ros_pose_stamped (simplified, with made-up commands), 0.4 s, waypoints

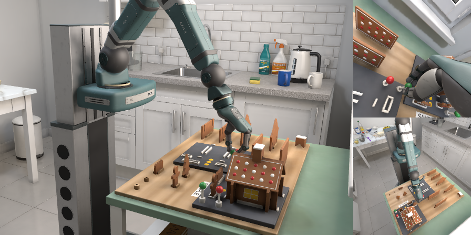R 584 -105 92, -14 3 -99, 97 -22 -14, 12, tips 15 32 124, 21 58 125, 4 58 125. Base. Camera 886 -1111 489, -43 86 -28, 89 45 2
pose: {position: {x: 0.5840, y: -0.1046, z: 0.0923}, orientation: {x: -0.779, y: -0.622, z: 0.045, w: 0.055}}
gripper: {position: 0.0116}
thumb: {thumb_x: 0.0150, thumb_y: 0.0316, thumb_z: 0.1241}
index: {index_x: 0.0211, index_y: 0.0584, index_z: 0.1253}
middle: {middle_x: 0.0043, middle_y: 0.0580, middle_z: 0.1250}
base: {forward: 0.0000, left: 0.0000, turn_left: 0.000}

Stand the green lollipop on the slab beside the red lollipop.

pose: {position: {x: 0.5841, y: -0.1046, z: 0.0884}, orientation: {x: -0.779, y: -0.623, z: 0.044, w: 0.055}}
gripper: {position: 0.0000}
thumb: {thumb_x: 0.0150, thumb_y: 0.0363, thumb_z: 0.1230}
index: {index_x: 0.0213, index_y: 0.0560, index_z: 0.1242}
middle: {middle_x: 0.0045, middle_y: 0.0556, middle_z: 0.1243}
